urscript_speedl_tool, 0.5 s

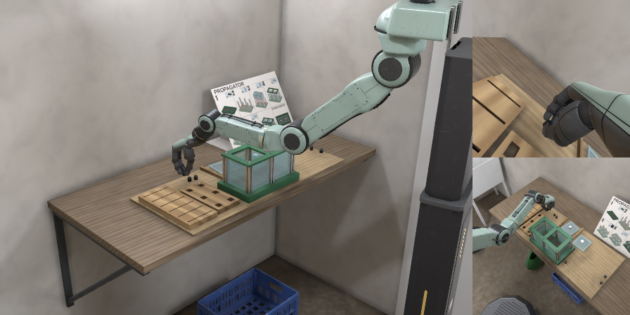R -196 969 2021, 0 100 1, -75 -1 66, 7, tips 20 43 148, 31 70 150, 8 68 150, -13 50 69. Base. Camera 1913, 0 41 91, 100 0 0

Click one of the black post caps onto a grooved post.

speedl(in_tool([-0.080, -0.112, -0.128, 0.01, 0.01, 0.07]), a=5)
rq_move(255)
set_thumb([0.000, 0.002, 0.001])
set_index([0.001, -0.003, -0.002])
set_middle([0.000, 0.000, 0.000])
set_ring([0.000, 0.003, 0.000])
set_base([0.000, 0.000, 0.000])
